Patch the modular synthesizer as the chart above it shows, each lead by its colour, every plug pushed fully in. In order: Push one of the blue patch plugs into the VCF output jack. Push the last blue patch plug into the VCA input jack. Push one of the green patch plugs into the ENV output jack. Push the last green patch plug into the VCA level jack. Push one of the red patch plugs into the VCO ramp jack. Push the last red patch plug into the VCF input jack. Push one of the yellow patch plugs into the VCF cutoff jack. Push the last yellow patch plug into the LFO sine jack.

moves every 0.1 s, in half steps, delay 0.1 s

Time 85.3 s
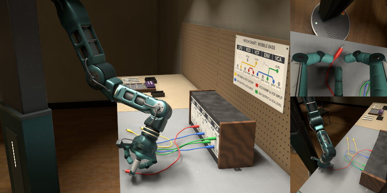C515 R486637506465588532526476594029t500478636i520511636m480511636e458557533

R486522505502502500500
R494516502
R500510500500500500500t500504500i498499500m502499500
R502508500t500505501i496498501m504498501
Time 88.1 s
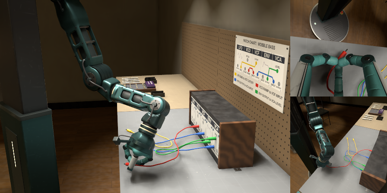C515 R485633506468588535531475592002t500490636i506503633m491505636e455558534

R511486515497536478500
R515484521493536468500
R515484527490534462500t500505497i497498498m506497496
R517484533490534458500
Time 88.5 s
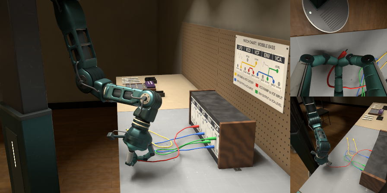C515 R489630510495593536548471583002t500490636i506503633m491505636e447561537

R520484537494534456500
R526484541498536456500m507496495
R528486547504538458500t500506496i496498497m508496494
R532486551512540462500t500506497i496498498m507496495
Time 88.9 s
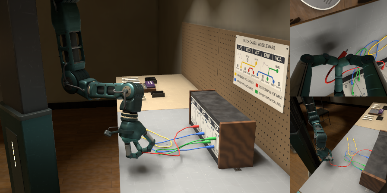C515 R495627518533590528557457570002t500490636i506503633m491505636e431564548

R538488558518542465500t500505497i497498499m506496496
R541490562523542469500i498499499
R543492564529540473500t500506497i497498498m507496495
R547494566533540477500t500506496i496497497m508495494
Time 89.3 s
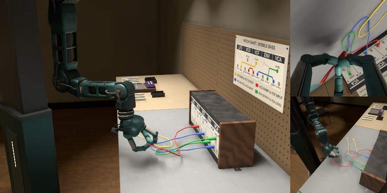C515 R504624531562575524562434543002t500490636i506503634m491505636e421564553

R549498568537540482500t500507495i495497496
R551500570541540488500m509495493
R553502570542538494500
R555504568542536500500
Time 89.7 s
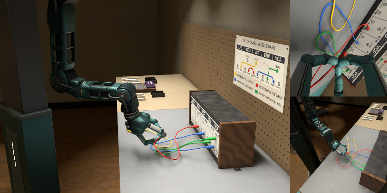C515 R515623545577560521561421504001t500490636i506503634m491505636e418564553

R555506566544536504500
R555508564544538508500
R553508560542538512500
R554510556539536518500
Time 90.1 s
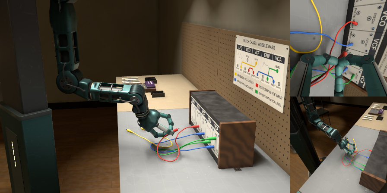C515 R527624560581557516558428462001t500490636i506503634m491505636e425564550

R554510552537536522500
R552510546537536522500
R548512540535536524500
R545510530529534523500
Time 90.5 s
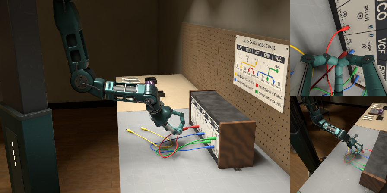C515 R538626570575565511552452430001t500490636i505503634m491505636e438563550

R539508522525530521500
R529506513519524517500
R520504507513516513500t500505497i497498499m506496496
R510502502506508506500
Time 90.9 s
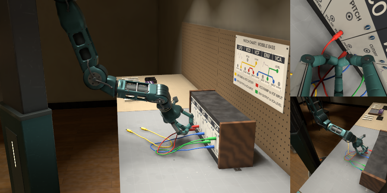C515 R545628574567574508541472413001t500490636i505503634m491505636e450561551

hold
R500500500500500500500i497498498
hold
hold
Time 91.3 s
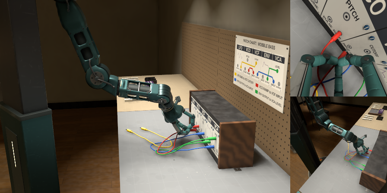C515 R546629575566575507539474412001t500490637i505503634m491505637e452560551

R506500498500496496500
R510500498502492492500
R512502499
R510504498500498498500
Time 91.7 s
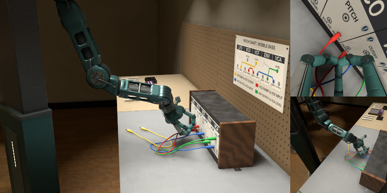C515 R548629574568573511542474413001t500490637i505503634m491505637e453560551

R508504498
R508504498
R510500500
R512498503
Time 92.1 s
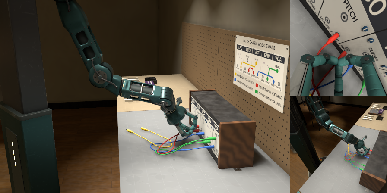C515 R550630574568572511542473413001t500490637i505503634m491505637e456559551

R510498502t500506496m507496495
Rt500507496i496497497m508495494
Rt500507495i495497496m509495493
Rt500508495i494497496
hold
